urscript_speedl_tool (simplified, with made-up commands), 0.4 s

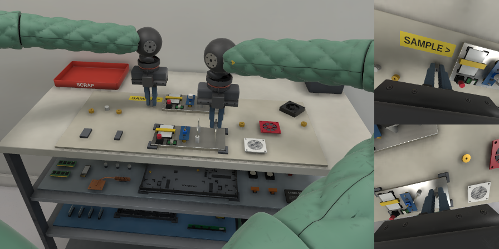R 87 516 741, -1 100 0, 100 1 -9, 11. L -118 543 906, 0 100 0, 100 0 -9, 10. Camera 569, 0 58 82, 100 -1 0

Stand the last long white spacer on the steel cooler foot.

right: speedl(in_tool([0.000, 0.000, 0.038, 0.00, 0.00, 0.00]), a=5)
right: rq_move(255)
left: speedl(in_tool([0.000, -0.001, -0.001, 0.00, 0.00, 0.00]), a=5)
left: rq_move(255)
